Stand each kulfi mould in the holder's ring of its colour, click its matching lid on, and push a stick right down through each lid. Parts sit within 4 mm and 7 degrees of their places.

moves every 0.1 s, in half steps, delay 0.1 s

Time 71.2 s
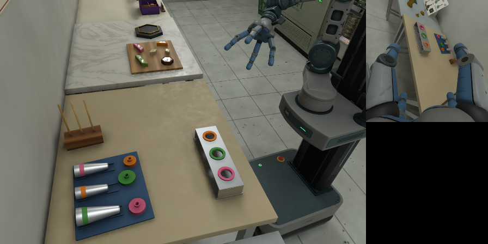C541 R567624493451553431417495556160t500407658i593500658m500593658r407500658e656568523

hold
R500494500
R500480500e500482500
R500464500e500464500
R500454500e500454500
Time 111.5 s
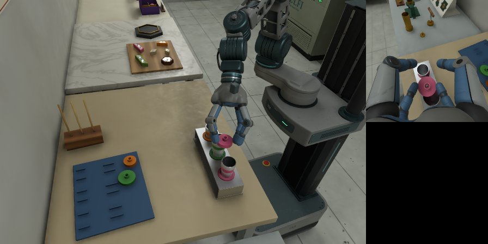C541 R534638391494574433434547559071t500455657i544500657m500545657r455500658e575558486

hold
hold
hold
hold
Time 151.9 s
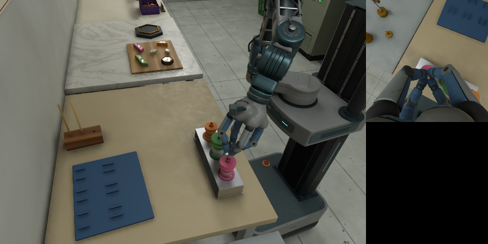C541 R537640382469591473503529596000t500491656i513500657m500509654r494500654e576558464

R500502500t500497500i503500500m500503500r497500500
R500500500t500495500i504500499m500505500r495500500
R500498500t500490501i509500500m500513502r488500502
R500492500t500490501m500513502r488500502
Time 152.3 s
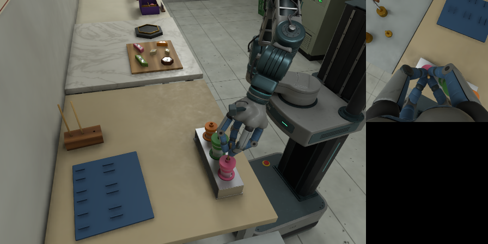C541 R536640382469591474503529596005t500488656i517500657m500512654r491500654e576558464

R500478500i504500501m500508503r490500503
R502462504r494500501
R508446520r496500501
R509438538500504502500t500499500i501500500m500501500
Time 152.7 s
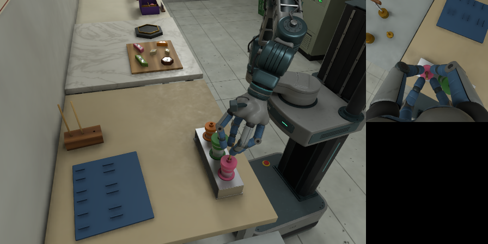C541 R537636382469591474503529596026t500478657i523500658m500523657r480500657e577557465

R479446550498508506500t500499500i501500500
R439462555496512510500r499500500
R413476555494516510500
R407486552494514510500
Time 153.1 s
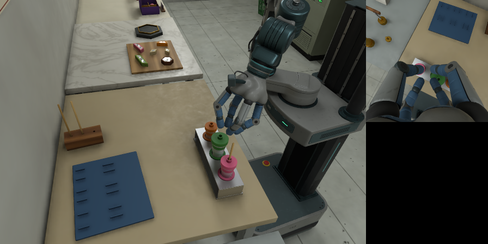C541 R532625392464589474507531595027t500477657i524500658m500523657r477500657e578555474

R405494546496512510500
R401500542496512510500
R399504538496514510500
R401508536496512510500
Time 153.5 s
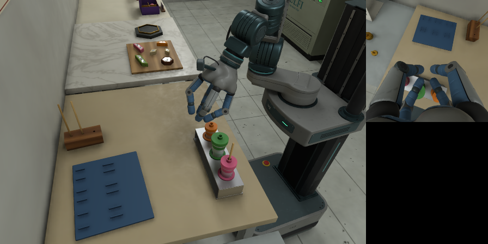C541 R511623401455586474514535593028t500477657i524500658m500524657r477500657e576555478

R401510534496512510500
R399512534496510510500
R398512532494510510500
R398514532494510508500
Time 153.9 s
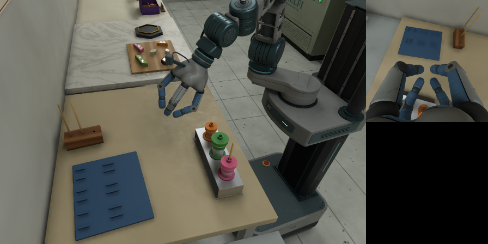C541 R489625409448582477519538590028t500477657i524500658m500524657r477500657e570557476

R398516530496510508500e454528489
R398516530496510508500
R398516530496510510500
R398516528496510510500
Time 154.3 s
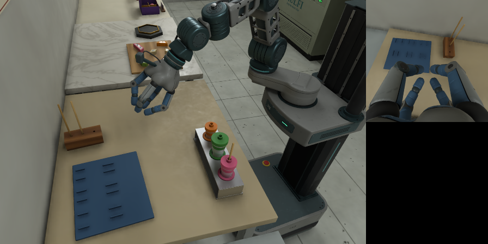C541 R467628415442579478524542588028t500477657i524500658m500524657r477500657e560562473

R398518526494510510500
R398516528494510510500
R398514530496510510500
R400514528496510508500
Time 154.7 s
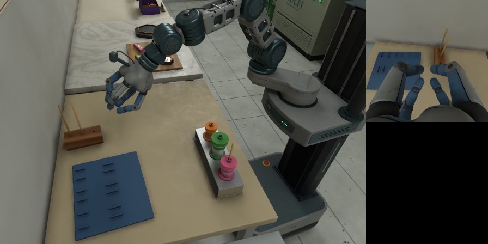C541 R445631422436574481528546584028t500477657i524500658m500524657r477500657e548569470

R404512528496510508500
R414508525496510508500
R436506519496508508500
R458504511
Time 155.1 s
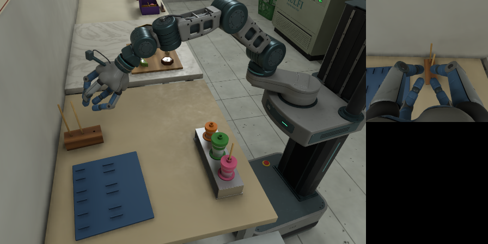C541 R425633428431570484532549581028t500477657i524500658m500524657r477500657e535577467

R480500504498502504500
hold
R500500498
R500500498
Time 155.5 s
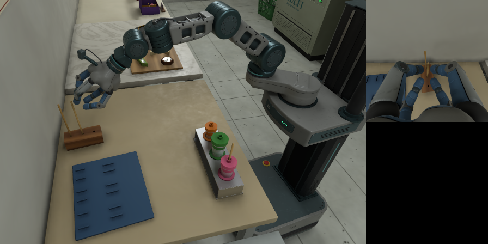C541 R419634430429568485532551580028t500477657i524500658m500524657r477500657e532580466

R498502498
R490504498
R480510500
R472516498
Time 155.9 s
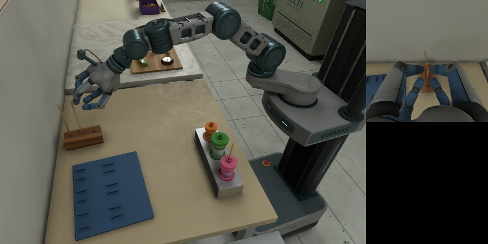C541 R418634430429568485532552580028t500477657i524500658m500524657r477500657e531581466

R470518498
R476516496
R482514496t500504500i495500500m500496500r504500500
R488508496
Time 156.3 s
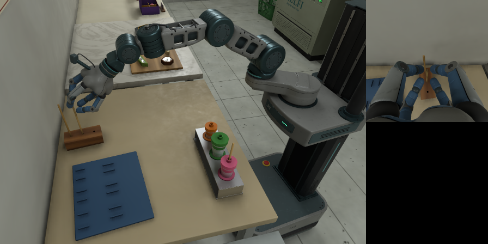C541 R413638429429568485532551580028t500477657i524500658m500524657r477500657e527586463

R492502498t500504500i495500500m500496500r504500500
Rt500505500i494500500m500496500r504500500
Ri495500500m500496500r504500500
Rt500505500i494500500m500496500r504500500
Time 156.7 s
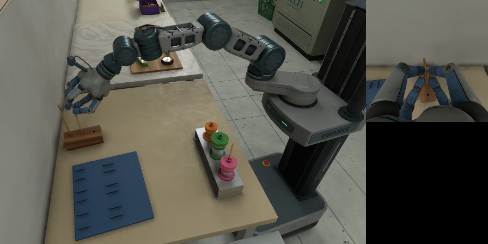C541 R411639428429568484532552580019t500482657i518500658m500519657r481500657e525588462

Rt500505500i494500500m500496500r504500500
Rt500505500i494500500m500496500r504500500
Rt500505500i494500499m500496500r504500500
Rt500501500i499500499m500495500r499500500
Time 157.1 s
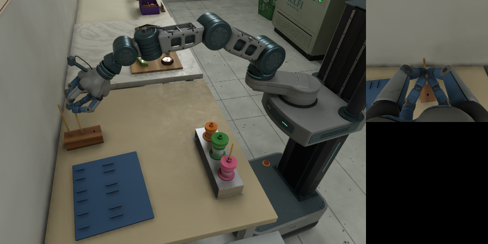C541 R411639428429568484532552580009t500487658i512500658m500515657r485500657e525588462

Rt500503498i494500497m500496498r504500498
R500498500r505500497
R500486500500500494500i494500497
R508472502502500488500
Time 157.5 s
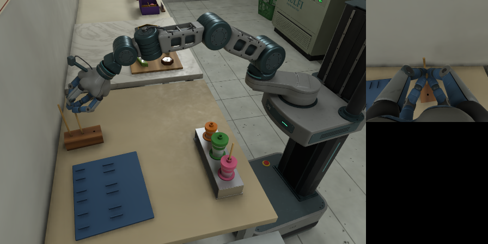C541 R411639429429568485532551580006t500489657i511500658m500514658r486500657e525588462

R536464507504500484500m500496498
R568460513504500484500e538452519
R590456519502500490500e561432535
R600458514502498494500i497500498e575430541
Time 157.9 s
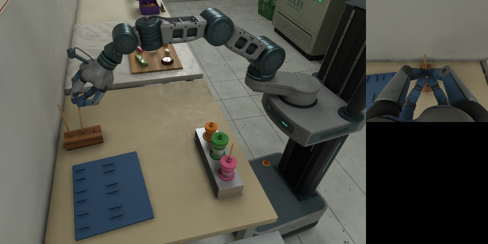C541 R418632430436575486537547581005t500489657i510500657m500514657r486500657e528583463

R604464500502496494500i497500499
R606470488502494492500
R604474482504492490500
R606474478504492490500
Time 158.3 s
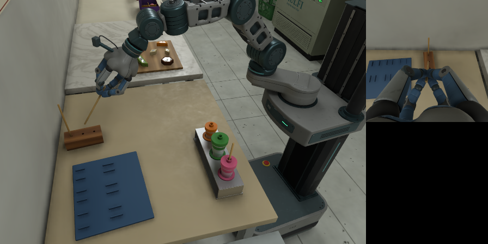C541 R439624431439578485536544582004t500490656i509500657m500513657r487500657e544569471

R606472478504492490500i497500498
R606472476504490490500
R604472478504490490500
R604472478504490490500
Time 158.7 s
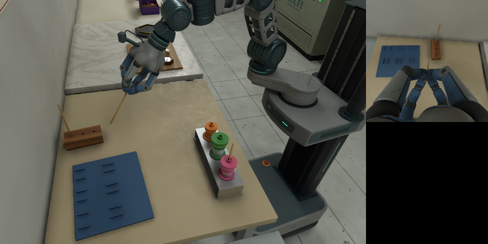C541 R462618426445582483533540585004t500490656i508500657m500513657r487500657e558561475

R604470478504492490500
R604472476504492490500
R604474476504492490500
R606474478504490490500
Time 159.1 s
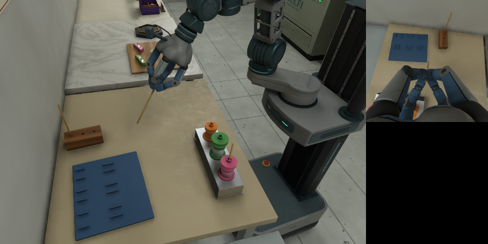C541 R484612422451585482530536588004t500490656i508500656m500513657r487500657e570555480

R606474478504490490500
R606476476506490490500
R606480474506492490500
R606482476504492490500
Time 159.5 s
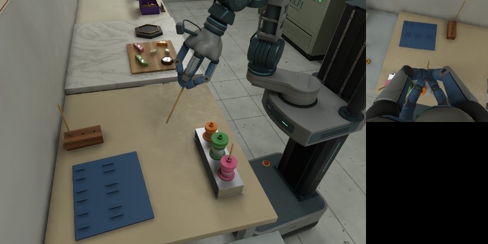C541 R506607418457588481526532591004t500490656i508500656m500513657r487500657e578553484

R606484478504490490500
R606486478504490490500
R602492476504492490500
R592496479504492492500
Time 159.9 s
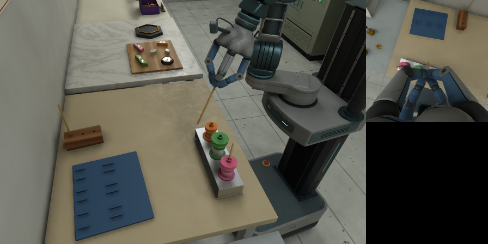C541 R528603413464591480522529593004t500490656i508500656m500513657r487500657e580553487

R570498485504494494500
R548498489504496496500
R524500494
hold
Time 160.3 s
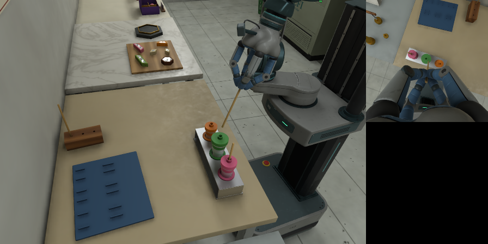C541 R544602410469593480519526595004t500490656i508500656m500513657r487500657e579553484

hold
R500500500500500498500
hold
hold
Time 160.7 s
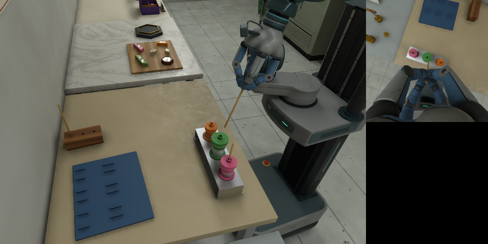C541 R545603410469593481519525595004t500490656i508500656m500513657r487500657e579553483

R494508492
R488516484
R484518482
R486514484
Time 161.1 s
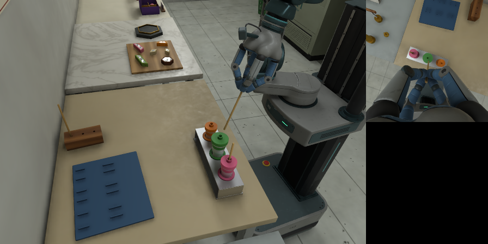C541 R543604408470593481519525595004t500490656i508500656m500513657r487500657e579553483

R492508490
hold
hold
hold
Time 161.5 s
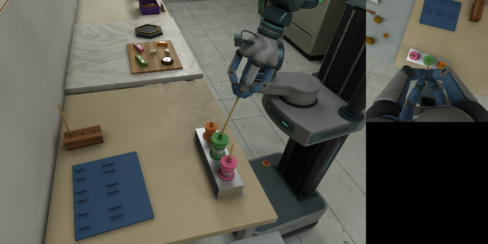C541 R541606406470593481519525595004t500490656i508500656m500513657r487500657e579553482

R500504500
R498510500
R498512500i498500499
R496510500
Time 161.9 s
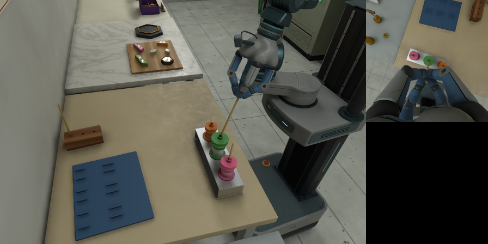C541 R541607406470593481519525595004t500490656i508500656m500513657r487500657e579553482

R492504498
R486502496
R480500492
R474498488
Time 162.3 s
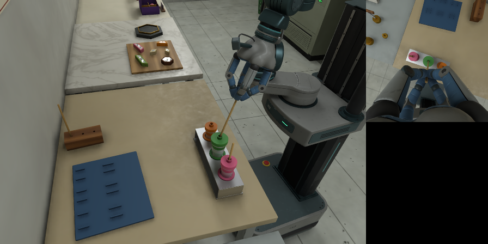C541 R540609405470593481519525595003t500490656i509500656m500513657r487500657e579553482

R468498487
R466502485
R468504487
R472504488i497500499
